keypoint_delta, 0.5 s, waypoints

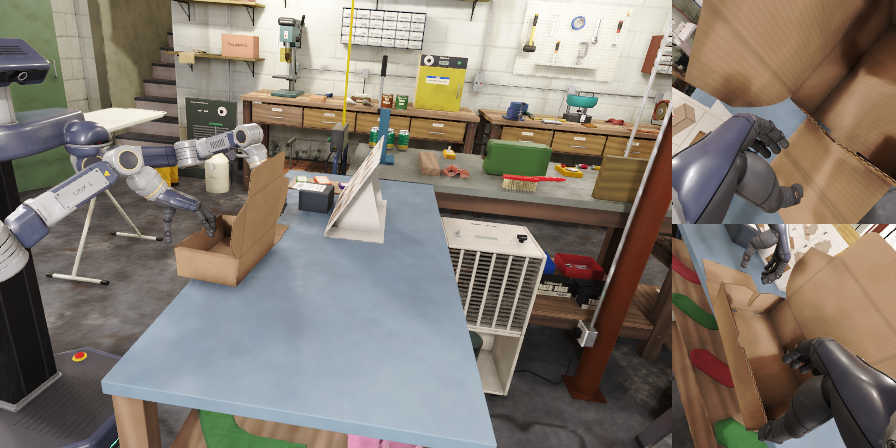R -337 472 1002, 11 99 -1, 87 -9 48, 85, tips 15 -4 124, 21 96 125, 4 97 125, -13 97 122, -27 95 107. L -188 498 1257, -16 99 6, -85 -17 49, 49, tips 15 -15 124, 21 -79 125, 4 -79 125, -12 -80 122, -28 -82 109. Base. Camera 575, 3 38 92, 100 -7 0

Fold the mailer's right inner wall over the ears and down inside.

R510523528491501537506499462t500501500i500500500m500500500r500500500l499502500 L553542533482496482503502515t500500500i500500500m499500500r500500500l500500500 B500500500
